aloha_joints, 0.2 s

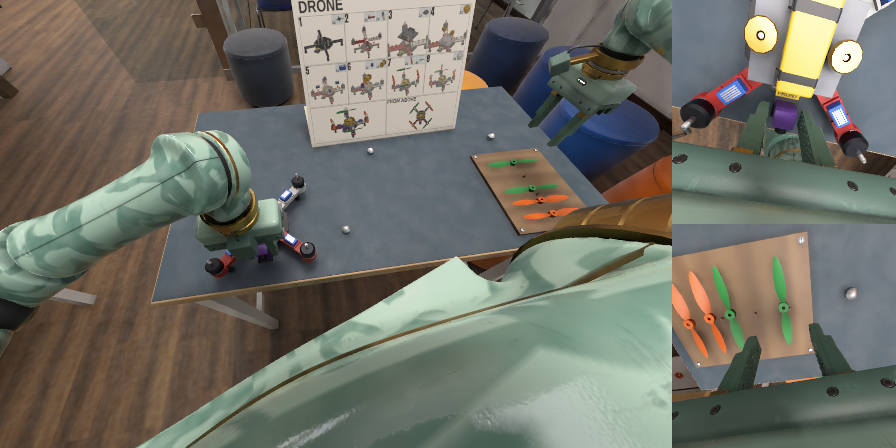R joints 124 106 -103 92 128 -126 -43, 302 -643 107, -1 0 -100, 96 -27 -1, 54. L joints 78 14 -77 118 124 -135 -49, 359 11 51, 0 0 -100, -30 -95 0, 33. Torso joints 277. Base. Head -29 60. Camera 150 -32 435, 44 -24 -87, -48 -88 0
[1.365, 0.248, -1.338, 2.053, 2.171, -2.352, -0.849, 0.30, 2.169, 1.845, -1.800, 1.611, 2.236, -2.194, -0.751, 0.50, 0.277, 0.000, 0.000, 0.000, -0.498, 1.050]

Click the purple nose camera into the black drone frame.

[1.374, 0.249, -1.338, 2.055, 2.180, -2.350, -0.845, 0.30, 2.183, 1.852, -1.854, 1.623, 2.192, -2.132, -0.909, 0.49, 0.277, 0.000, 0.000, 0.000, -0.496, 1.049]
